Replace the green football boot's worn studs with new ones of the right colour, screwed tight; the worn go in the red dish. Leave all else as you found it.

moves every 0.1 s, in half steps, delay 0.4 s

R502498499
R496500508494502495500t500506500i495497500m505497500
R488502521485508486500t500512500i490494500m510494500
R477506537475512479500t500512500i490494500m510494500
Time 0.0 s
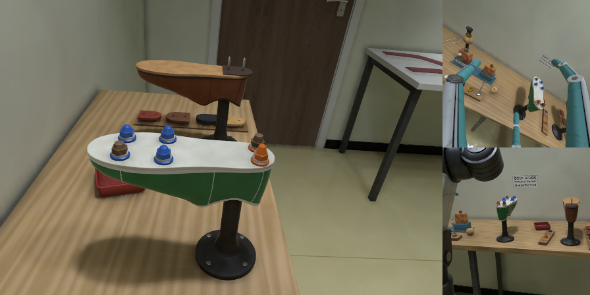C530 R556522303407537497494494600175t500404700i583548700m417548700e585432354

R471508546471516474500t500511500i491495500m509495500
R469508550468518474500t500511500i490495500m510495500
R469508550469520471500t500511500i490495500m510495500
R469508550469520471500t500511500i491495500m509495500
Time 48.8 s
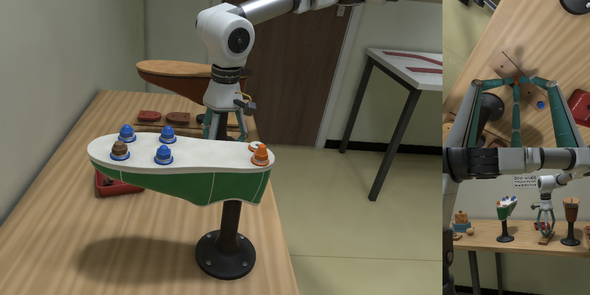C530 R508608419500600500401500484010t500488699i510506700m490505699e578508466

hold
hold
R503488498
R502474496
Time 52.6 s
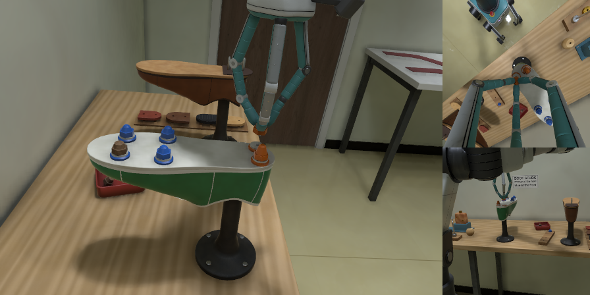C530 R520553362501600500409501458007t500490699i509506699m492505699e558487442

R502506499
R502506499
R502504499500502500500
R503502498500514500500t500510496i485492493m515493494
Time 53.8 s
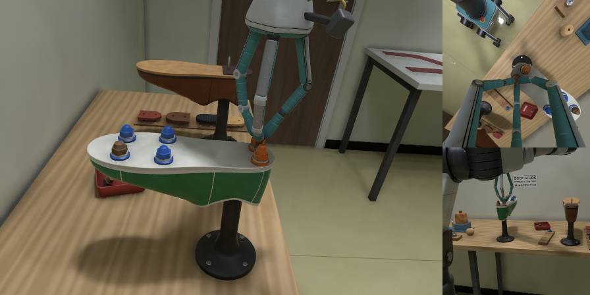C530 R520557363500600500402500482006t500491698i509505699m492506699e558488443

R502502499500636500500
R502502499500634500500e503490500
R502502499500634500500
R502502499500634500500
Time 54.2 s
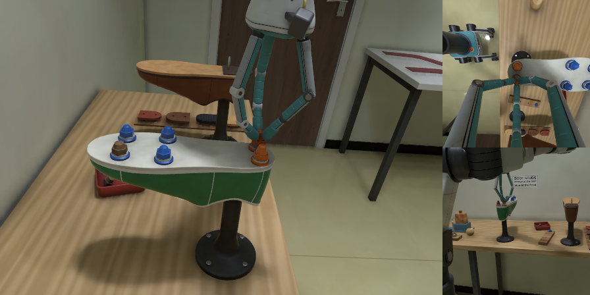C530 R520557362500600500419500559006t500491698i509505699m492506699e558486442

R502502499500636500500
R502502499500636500500e504490502
R502502499500636500500i478492491m519488491
R504502499500634500500
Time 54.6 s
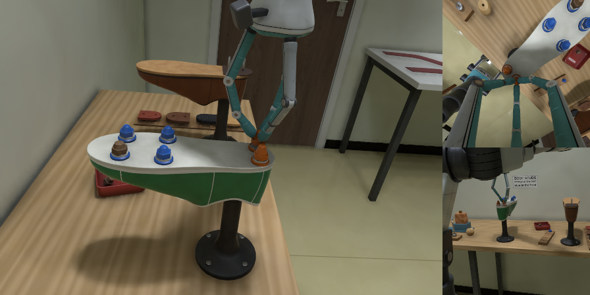C530 R520557362500600500486500599006t500491698i509505699m492506699e558485442

R504502499500634500500
R504502499500634500500e505490504
R504502499500634500500
R504502499500634500500
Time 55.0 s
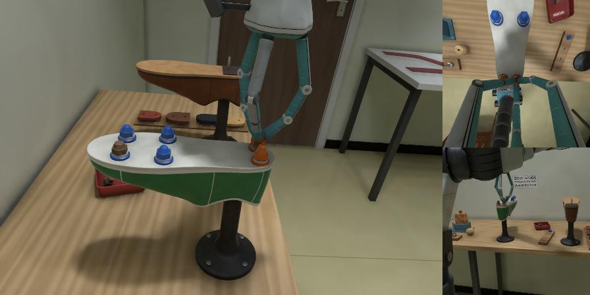C530 R520557362500600500561500579006t500491698i509505699m492506699e559483442

R504502499499634498500
R504502499499636498500e504492502
R504502499499636498500
R504502499502636499500
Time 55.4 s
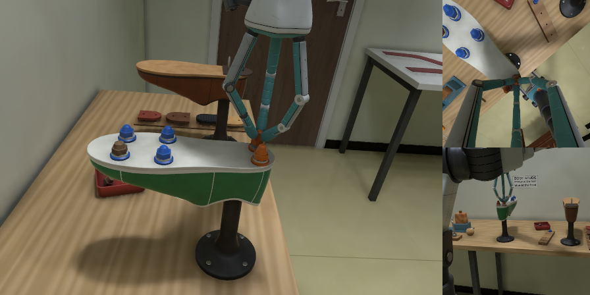C530 R520557362500600500598500522006t500491698i508506699m492505699e559481442

R503502498502634499500e503484498
R503502498502634499500
R503502498500634500500
R503502498500634500500
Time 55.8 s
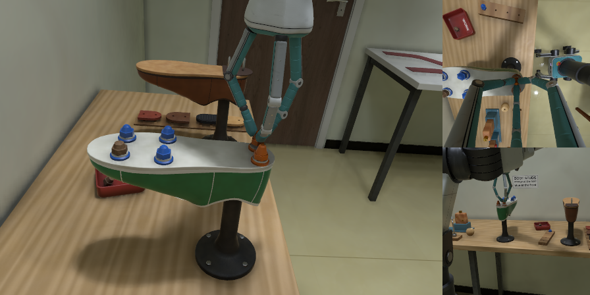C530 R520557362500600499578499437006t500491698i508506699m492505699e560479442

R503502498500628500500
R503502498500590500500
R503502498500548500500
hold
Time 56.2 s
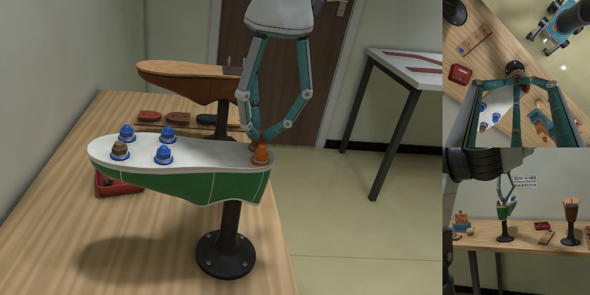C530 R520557363500600500510500400006t500491698i508506699m492505699e561476441

R503502498
Ri479491492m519487491
Rt500510496i484493494m514490493
R503498498t500504499i495498498m505497498
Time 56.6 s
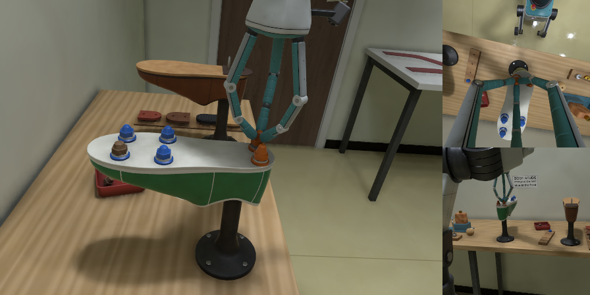C530 R520557363499600500470499404006t500491698i508506699m492505699e561475441

R503496498500498500500t500499500i501500500m500501500
Rt500499500i501501500m499501500
R503496498500492500500t500498500i501501500m499501500
R503496498500456500500t500498500i501502500m498501500e501500502
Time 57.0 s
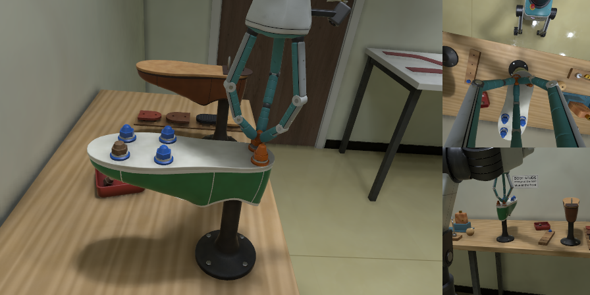C530 R520557362499600500470499405007t500490698i509506699m491505699e561475441

R503496498500416500500t500495500i504503500m495503500
R502496499500384500500t500495500i505502500
R502498499500372500500m496502500
R502500499500370500500t500498501
R503498498501370502500e497516502
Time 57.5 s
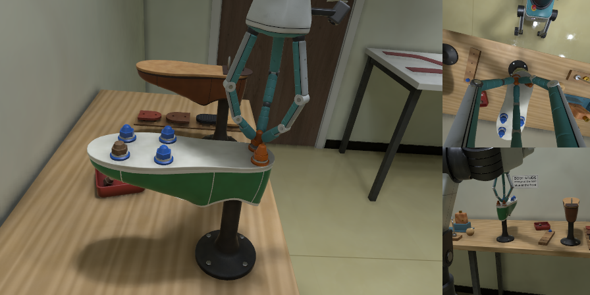C530 R520557362500600499484499401013t500487699i511507699m489507699e561475441

R503498498501370502500t500499501i501500501
R503496498501370502500
R503498498500368500500
R502498499500368500500e498516504
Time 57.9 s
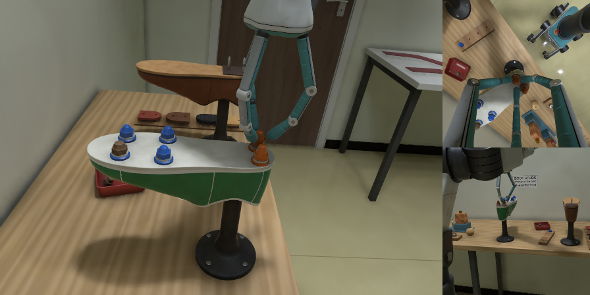C530 R520557362501600499555499417023t500482699i515509699m484510699e560478442

R502498499500370500500
R502496499500370500500
R503498498500370500500e498510501
R503500498500368500500
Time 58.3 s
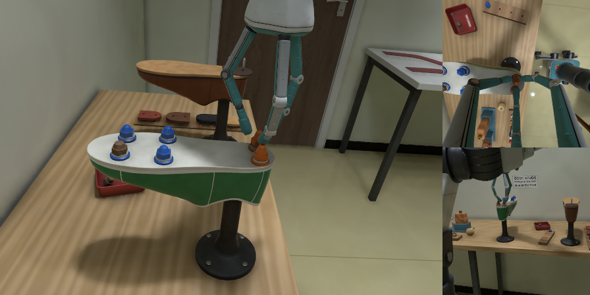C530 R520556362500600500595500470024t500482700i516509700m484510699e560480442

R503498498501370502500
R503496498501370502500
R502498499500370500500
R502498499500368500500e500510503
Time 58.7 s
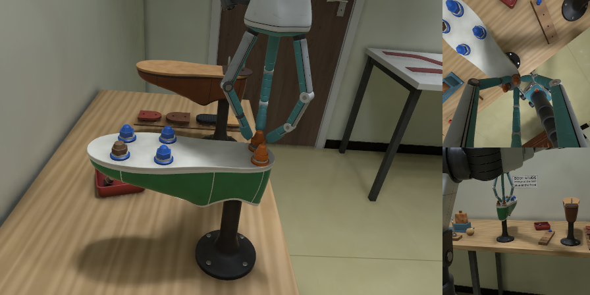C530 R520556363501600500589499546024t500482700i516509700m484510699e559482442

R502498499500368500500
R503496498500370500500
R503498498500370500500
R503498498500370500500e501510504
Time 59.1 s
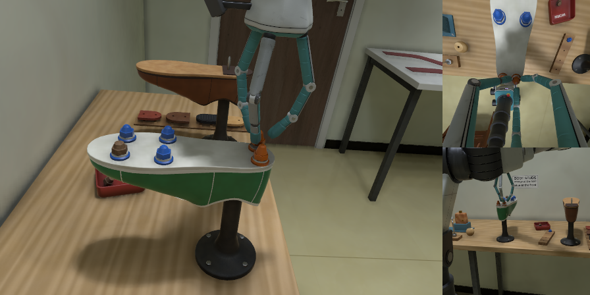C530 R520556363500600501522499598024t500482700i516509700m484510699e558485442

R502498499500370500500
R503496498500370500500
R503498498500368500500
R502500499500368500500t500503500i497498500m502499501
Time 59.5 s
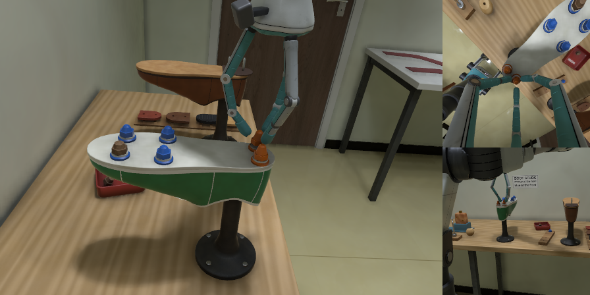C530 R520556363500600501455499589024t500482700i516509700m484510699e558485442

R502498499500368500500t500506500i495497500m503497501e503508508
R503498498500378500500i495497500m504497500
R503496498500414500500t500506500i495497500m505496500
R503498498500454500500t500502499i497499499m504498499
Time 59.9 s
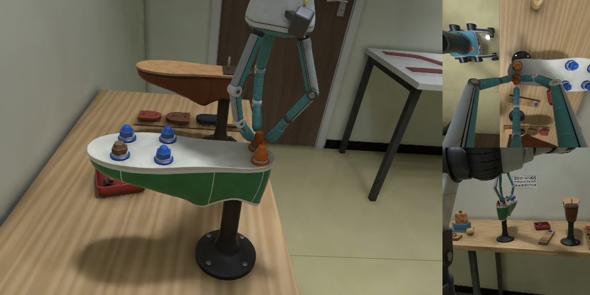C530 R520556362500600500405500532024t500482700i516509700m484510699e558487442

Rt500507497i490495496m510495496
R502498499500504500500t500513495i483491493m516491493
R503498498500546500500t500516494i479488491m520489491
R503496498500592500500i480488491
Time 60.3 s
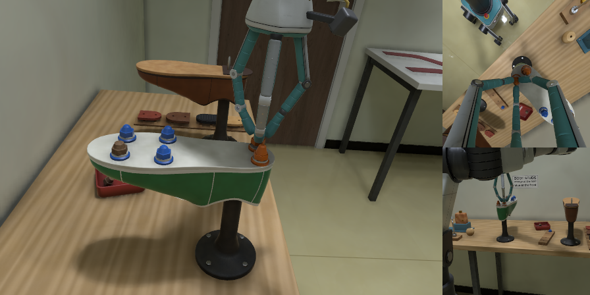C530 R520557362500600500407500462012t500488700i511506700m488507700e558488443

R503498498501626502500e503492500
R502498499500636500500m518488492
R502498499500638500500i479490491
R502498499500640500500i479491491m517487492e503492500
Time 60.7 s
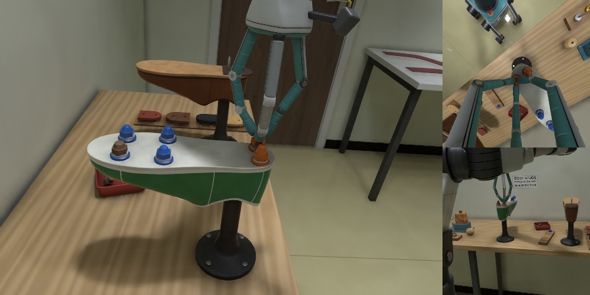C530 R520557362500600500407500462006t500491698i509505699m491505699e558489443

R502498499500640500500
R502498499500640500500
R502498499500640500500e503490500
R502498499500640500500
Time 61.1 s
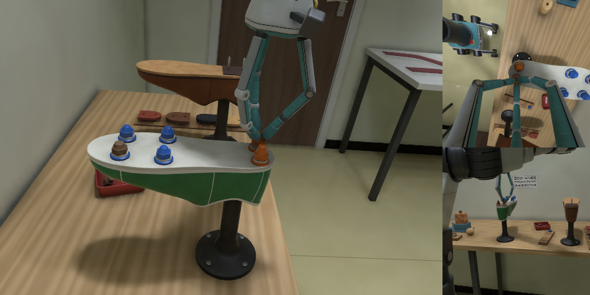C530 R520557362500600500407500537006t500491698i509503699m492506699e558487443

R503498498500640500500
R503498498500640500500
R503498500500640500500i478492491m517487492e505490504
R503498500500640500500
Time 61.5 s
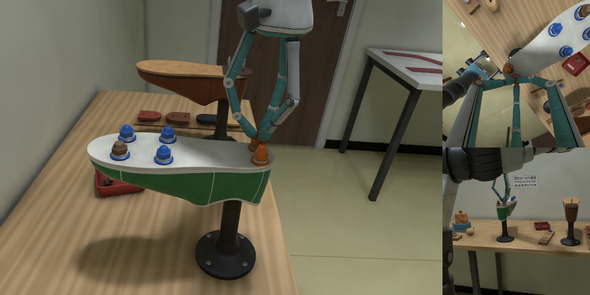C530 R520557362500600500475500597006t500491698i509503699m492505699e558485442

R504498499500640500500
R503498498500640500500e504490502
R503498498500640500500
R503498498500638500500
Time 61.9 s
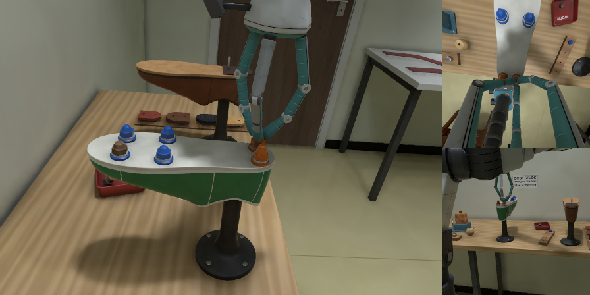C530 R520557362501600500546500589006t500491698i509503699m492505699e559484442

R503498498500638500500m517486491e504490502
R504498499500640500500
R503498498500640500500e504484499
R503498498500640500500
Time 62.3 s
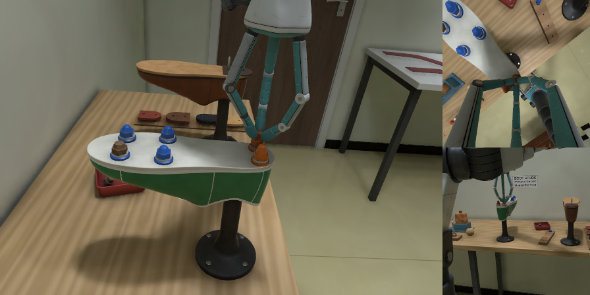C530 R520557362500600500597500526006t500491698i509504699m492505699e559481442

R503498498500640500500
R503498498500640500500e504486499
R503498498500640500500
R502498499500632500500t500511497i484494494m513490494
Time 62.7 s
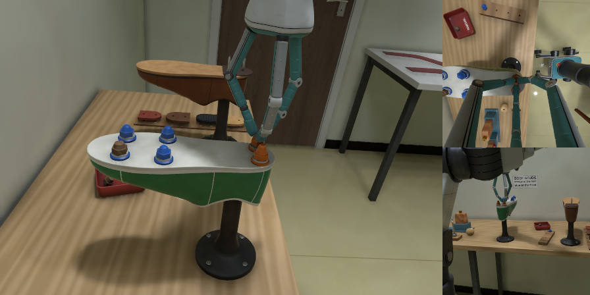C530 R520557363500600500578500438006t500491698i508504699m491505699e560478442

R502498499500598500500t500504499i495498498m505496498
R502498499500556500500t500499500i501500500m499500500
Rt500499500m499500500
R503498498500506500500t500498500i501501500m498500500
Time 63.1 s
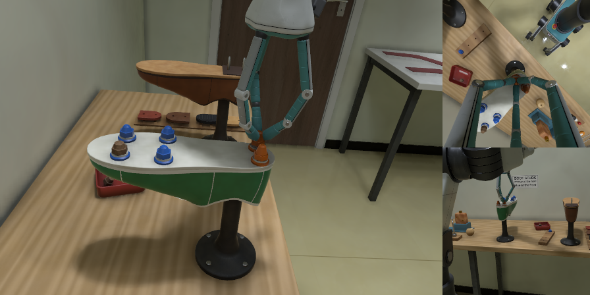C530 R520557363500600500517500401006t500491698i508504699m491504699e561476441

Rt500498500i501501500m498501500
Rt500494500i505504500m495503500
Rt500494500i505504500m495503500
hold
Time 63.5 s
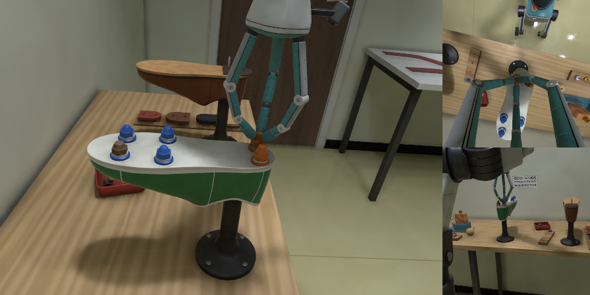C530 R520557363500600500472500404010t500489699i510505699m490506699e561475441

R502498499500492500500
R502498499500458500500
R500498497500416500500t500499501e499512506
R502498496500386500500
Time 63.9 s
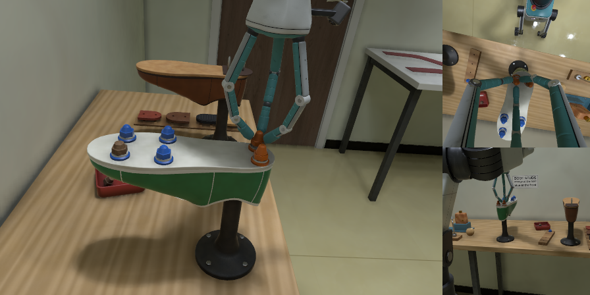C530 R520557362500600500472500404022t500483699i515508699m485508699e561475441

R502498496500374500500
R503496498500370500500e499514506
R503498500500370500500
R502496499500370500500
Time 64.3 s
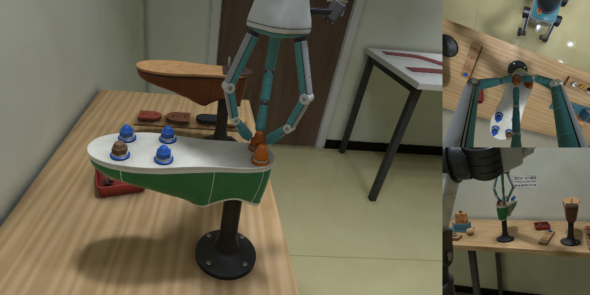C530 R520557363500600500493500400024t500482699i516509699m484509699e561476441

R502498499500370500500
R503498498501370502500e498514504
R503498498501370502500
R503496498500370500500
